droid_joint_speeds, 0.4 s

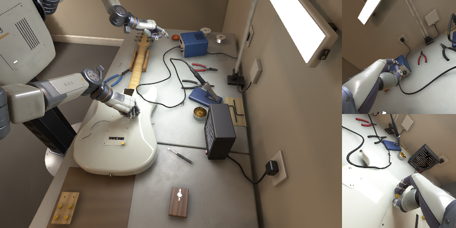R joints 100 18 -124 116 41 -58 101, 475 6 82, 0 -1 -100, 94 34 0, 17, tips 15 31 124, 24 63 125, 6 63 125, -10 41 65, -22 39 58. L joints 46 98 -78 135 4 -63 106, 429 465 138, 32 20 -93, -79 -48 -37, 0, tips 33 -78 94, 29 -110 121, 5 -40 64, -10 -37 59, -22 -37 54. Torso joints 641. Base. Camera 791 -405 716, -19 58 -79, 95 31 0

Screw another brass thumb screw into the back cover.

[0.51, -0.23, -0.75, -0.35, 0.34, 1.90, -1.39, 0.82, 0.000, 0.000, 0.000, 0.000, 0.000, 0.000, 0.000, 0.000, 0.000, 0.000, 0.000, 0.000, 0.000, 0.000, 0.000, 0.00, 0.00, 0.00, -0.01, -0.01, 0.01, 0.01, 1.00, 0.000, 0.000, 0.000, 0.000, 0.000, 0.000, 0.000, 0.000, 0.000, 0.000, 0.000, 0.000, 0.000, 0.000, 0.000, 0.001, 0.000, 0.000, 0.000]
